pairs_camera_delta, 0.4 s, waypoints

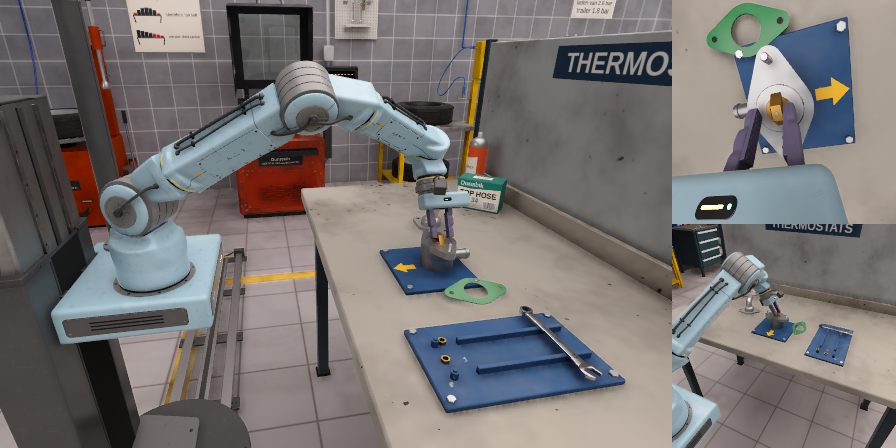R 220 19 859, 8 99 -10, -99 7 -16, 26. Base. Camera 440, 0 -92 -39

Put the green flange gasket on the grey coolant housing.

position x=-1 y=-20 z=-6 rotation rx=+0.7 ry=+2.8 rz=+0.1
